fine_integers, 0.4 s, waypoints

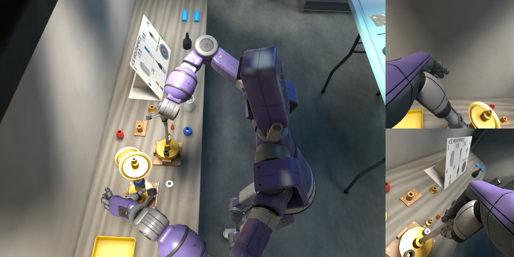R 442 -218 278, 0 1 -100, 20 -98 -1, 11, tips 14 30 124, 23 51 126, 5 61 125, -10 43 56. L 518 231 473, 6 -76 -64, -100 -9 0, 96, tips 15 12 123, 21 -106 124, 4 -106 125, -13 -107 122. Base. Camera 291 733 1522, 2 -59 -81, -100 -5 2
44172,-21825,27824,-31156,-3178,50,1142,1432,2963,12426,2257,5120,12598,530,6092,12470,-988,4258,5623,51810,23094,47347,17887,-16343,8290,9600,1505,1204,12307,2108,-10567,12423,399,-10621,12530,-1252,-10690,12154,0,0,0

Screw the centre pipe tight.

44201,-21407,27903,-26167,-17312,83,2295,1498,2823,12422,2325,6574,12527,630,6492,12470,-985,4064,6503,51744,23055,47492,17889,-16357,8313,9600,1504,1204,12307,2108,-10567,12423,399,-10621,12530,-1252,-10690,12154,-4,-1,0
